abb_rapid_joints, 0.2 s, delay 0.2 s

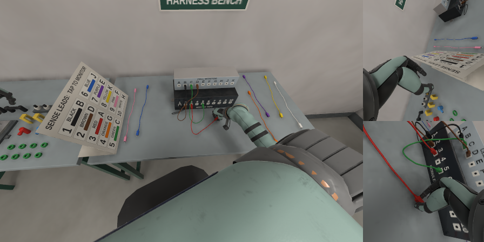R joints -14 35 7 109 53 -66 1, 355 -423 13, 6 -20 -98, 97 25 0, 5, tips 13 26 105, 13 51 106, 5 37 63. L joints 66 87 -51 105 112 -69 6, 499 326 352, 17 18 -97, -72 70 0, 15, tips 13 -20 104, 13 -59 105, 5 -36 62. Torso joints 359. Base. Head -26 55. Camera 70 -31 628, 49 -25 -83, -44 -90 1
T_ROB_R: MoveAbsJ [-13.7,34.5,7.3,109.1,52.8,-65.9,0.7], vmax, fine, tool0;
T_ROB_R: g_MoveTo 5.2;
T_ROB_R: Set_thumb [12.8,26.4,104.5];
T_ROB_R: Set_index [13.0,51.5,105.6];
T_ROB_R: Set_middle [4.9,36.9,62.7];
T_ROB_L: MoveAbsJ [66.3,87.3,-50.9,105.3,112.2,-68.5,6.5], vmax, fine, tool0;
T_ROB_L: g_MoveTo 14.9;
T_ROB_L: Set_thumb [13.4,-19.8,103.9];
T_ROB_L: Set_index [12.9,-58.6,105.2];
T_ROB_L: Set_middle [5.3,-36.0,62.3];
Set_torso [359.0];
Set_base [0.0,0.0,0.0];
Set_head [-26.2,55.0];

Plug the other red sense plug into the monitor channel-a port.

T_ROB_R: MoveAbsJ [-13.7,34.8,8.6,111.3,54.2,-68.8,2.1], vmax, fine, tool0;
T_ROB_R: g_MoveTo 0.0;
T_ROB_R: Set_thumb [13.3,31.5,103.3];
T_ROB_R: Set_index [13.7,45.4,104.1];
T_ROB_R: Set_middle [4.9,36.9,61.6];
T_ROB_L: g_MoveTo 15.2;
T_ROB_L: Set_thumb [12.9,-19.2,104.6];
T_ROB_L: Set_index [13.3,-58.2,105.4];
T_ROB_L: Set_middle [5.3,-36.6,62.1];
Set_base [0.0,-0.1,0.0];
